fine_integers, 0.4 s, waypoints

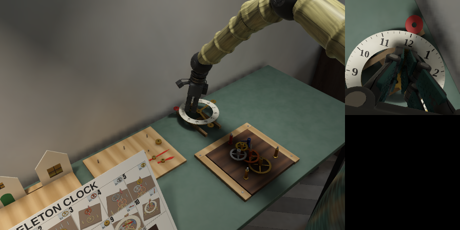R 937 -265 62, 12 13 -98, 73 -69 0, 8. Base. Camera 80 381 918, 65 -41 -64, -56 -83 -3
93696,-26518,6223,-28148,-12096,-2449,794,0,0,0

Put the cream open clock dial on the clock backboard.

92258,-26592,8506,-24383,-17930,-2123,739,-1,0,2
